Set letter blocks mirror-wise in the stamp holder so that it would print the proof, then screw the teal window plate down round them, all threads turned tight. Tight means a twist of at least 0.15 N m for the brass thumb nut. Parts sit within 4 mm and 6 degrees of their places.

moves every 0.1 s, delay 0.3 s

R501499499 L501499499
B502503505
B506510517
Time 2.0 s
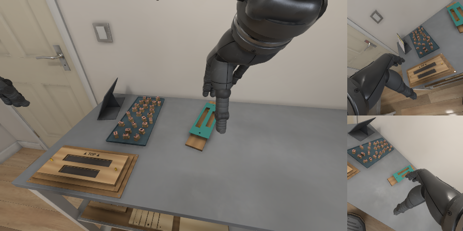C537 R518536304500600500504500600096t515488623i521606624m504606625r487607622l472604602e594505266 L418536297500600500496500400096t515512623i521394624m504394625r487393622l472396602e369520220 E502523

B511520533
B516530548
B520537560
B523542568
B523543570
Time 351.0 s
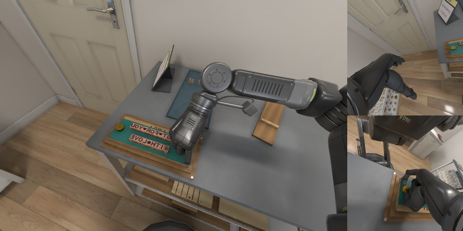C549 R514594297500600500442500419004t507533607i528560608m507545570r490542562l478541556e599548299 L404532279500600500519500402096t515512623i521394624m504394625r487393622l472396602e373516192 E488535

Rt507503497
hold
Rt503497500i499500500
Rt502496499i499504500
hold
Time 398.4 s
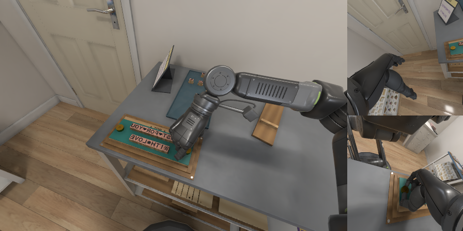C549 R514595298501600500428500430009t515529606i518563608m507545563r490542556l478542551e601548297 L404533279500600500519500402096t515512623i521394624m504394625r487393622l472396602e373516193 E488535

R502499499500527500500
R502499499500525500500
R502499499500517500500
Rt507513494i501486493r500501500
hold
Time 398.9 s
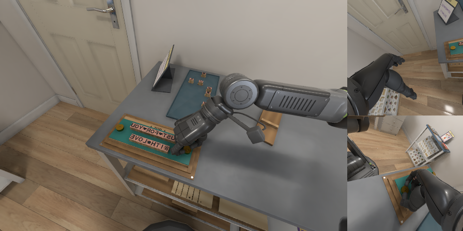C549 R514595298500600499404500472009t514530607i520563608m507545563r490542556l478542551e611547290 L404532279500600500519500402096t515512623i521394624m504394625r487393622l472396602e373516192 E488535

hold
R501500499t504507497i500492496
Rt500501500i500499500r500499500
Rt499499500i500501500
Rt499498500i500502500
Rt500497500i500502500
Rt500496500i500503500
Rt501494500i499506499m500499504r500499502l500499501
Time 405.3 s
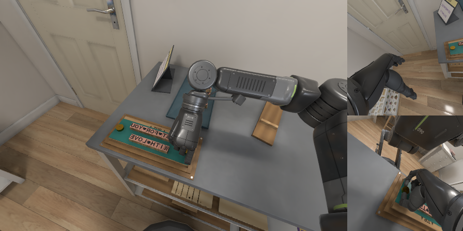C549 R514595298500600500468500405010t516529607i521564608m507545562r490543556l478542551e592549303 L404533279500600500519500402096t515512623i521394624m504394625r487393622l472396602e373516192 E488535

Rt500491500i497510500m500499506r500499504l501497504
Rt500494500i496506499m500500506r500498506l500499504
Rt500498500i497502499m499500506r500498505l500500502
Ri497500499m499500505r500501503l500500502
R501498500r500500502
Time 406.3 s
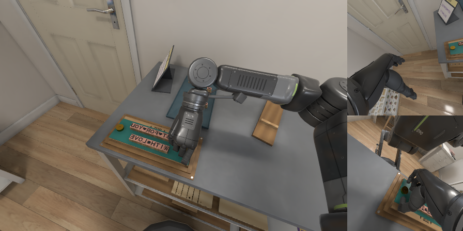C549 R514594298500600500468500405028t516517607i516577607m506544574r490541565l478540557e592549303 L404533279500600500519500402096t515512623i521394624m504394625r487393622l472396602e373516192 E488535

R488450504l500499501e481475504
R488461505e481481504
R490471504e485487503
R494484502e490492502
hold
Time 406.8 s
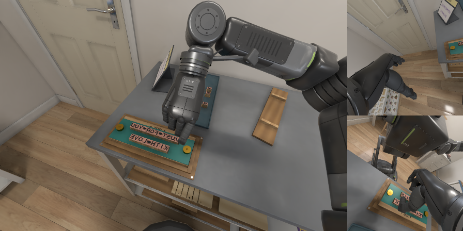C549 R510568299500600500468500405028t516517607i516577607m506544574r490540566l479539560e587537304 L404532279500600500519500402096t515512623i521394624m504394625r487393622l472396602e373516192 E488535

hold
hold
hold
hold
hold
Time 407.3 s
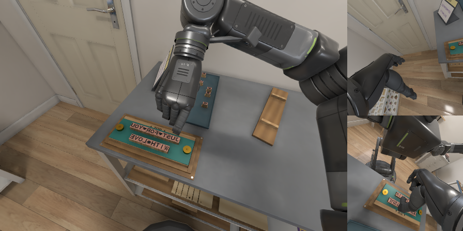C549 R507562300500600500468500405028t516517607i516577607m506544574r490540566l478539560e582533305 L404532279500600500519500402096t515512623i521394624m504394625r487393622l472396602e373516192 E488535

hold
hold
hold
hold
hold
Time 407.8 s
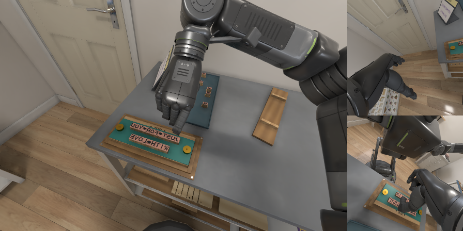C549 R507562300500600500468500405028t516517607i516577607m506544574r490540566l478539560e582533305 L404532279500600500519500402096t515512623i521394624m504394625r487393622l472396602e373516192 E488535

done
